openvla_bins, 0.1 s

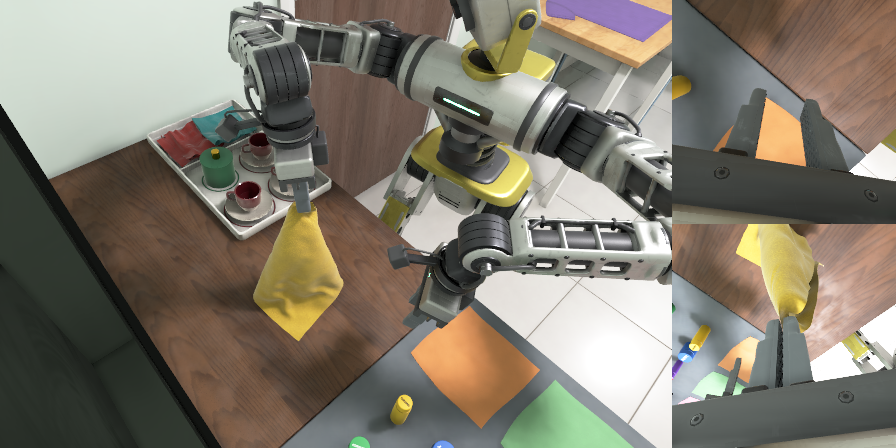R -50 -33 668, 7 68 73, -11 -72 69, 2. L 127 140 717, -28 55 79, 34 -71 62, 31. Base. Camera 750, 5 -65 -76

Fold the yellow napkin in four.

128 129 127 129 134 139 10 129 128 128 128 129 130 72 128 128 128
